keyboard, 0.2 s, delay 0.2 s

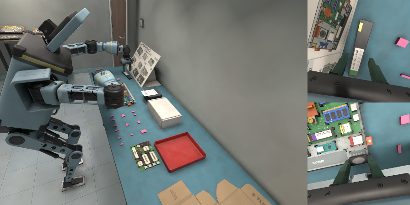R -277 661 907, 15 99 7, 42 0 -91, 44. L -213 654 1450, 0 100 1, -84 0 -54, 51. Base. Camera 713, 5 58 81, 100 -9 0

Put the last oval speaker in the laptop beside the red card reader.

R> d5 f11 w1 x10 L> f19 w1
